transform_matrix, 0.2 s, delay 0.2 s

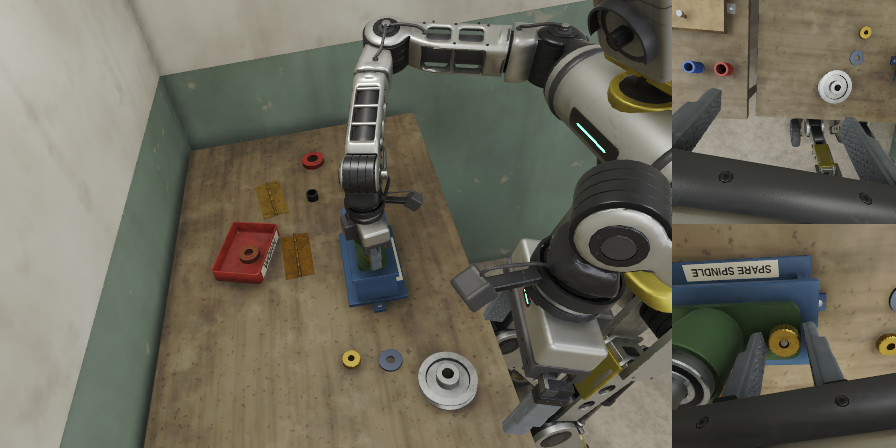R 439 -100 892, -1 -3 -100, -6 100 -3, 35. L 387 310 1168, 27 -7 -96, -26 -96 0, 110. Base. Camera 542 541 1648, -5 -70 -71, -97 21 -14
right matrix: -0.998 -0.064 -0.006 0.439 -0.063 0.997 -0.033 -0.100 0.008 -0.032 -0.999 0.892; gripper: 0.035
left matrix: 0.927 -0.265 0.266 0.387 -0.255 -0.964 -0.072 0.310 0.276 -0.001 -0.961 1.168; gripper: 0.110
base: 0.000 0.000 0.000

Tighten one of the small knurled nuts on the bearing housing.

right matrix: -0.857 -0.515 -0.007 0.439 -0.515 0.857 -0.034 -0.101 0.023 -0.025 -0.999 0.892; gripper: 0.000
left matrix: 0.927 -0.264 0.266 0.387 -0.254 -0.964 -0.072 0.310 0.276 -0.001 -0.961 1.168
